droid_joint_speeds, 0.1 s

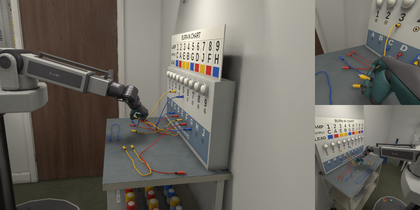R joints 18 75 73 47 -70 -50, 610 -23 86, -20 41 -89, 90 44 0, 0, tips 17 37 104, 20 57 103, 7 33 70, -8 29 64, -17 31 56. Torso joints 700. Base. Camera 398 -1246 469, 26 94 -23, 97 -26 2

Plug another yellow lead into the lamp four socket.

[-0.09, 0.10, -0.082, -0.10, 0.74, 1.03, 1.00, 0.001, 0.020, -0.015, 0.005, -0.016, -0.016, 0.000, 0.000, 0.000, 0.000, 0.000, 0.000, 0.000, 0.000, 0.000, 0.000, 0.000, 0.000, 0.00]
